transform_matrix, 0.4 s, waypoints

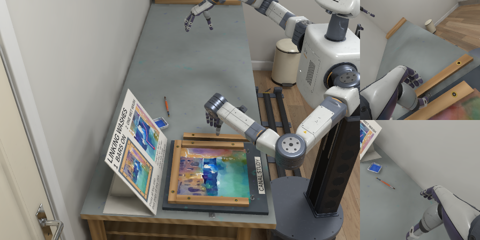R 518 -422 1140, 0 0 -100, 100 0 0, 96, tips 15 -12 123, 21 106 124, 4 106 125, -13 107 122, -28 104 102. L 504 64 905, 1 0 -100, 20 98 0, 37, tips 15 -21 124, 21 -73 125, 4 -72 125, -12 -73 121, -27 -75 110. Base. Camera 788 1311 1934, -8 -79 -61, -99 10 -1
right matrix: 0.000 1.000 -0.001 0.518 1.000 0.000 0.000 -0.422 0.000 -0.001 -1.000 1.140; gripper: 0.096; thumb: 0.015 -0.012 0.123; index: 0.021 0.106 0.124; middle: 0.004 0.106 0.125; ring: -0.013 0.107 0.122; little: -0.028 0.104 0.102
left matrix: -0.981 0.196 0.007 0.504 0.196 0.981 -0.004 0.064 -0.007 -0.003 -1.000 0.905; gripper: 0.037; thumb: 0.015 -0.021 0.124; index: 0.021 -0.073 0.125; middle: 0.004 -0.072 0.125; ring: -0.012 -0.073 0.121; little: -0.027 -0.075 0.110
base: 0.000 0.000 0.000

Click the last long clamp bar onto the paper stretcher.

right matrix: 0.000 1.000 -0.001 0.519 1.000 0.000 0.000 -0.422 0.000 -0.001 -1.000 1.140
left matrix: -0.985 0.171 0.005 0.480 0.171 0.985 0.003 0.034 -0.004 0.004 -1.000 0.878; ring: -0.013 -0.073 0.122
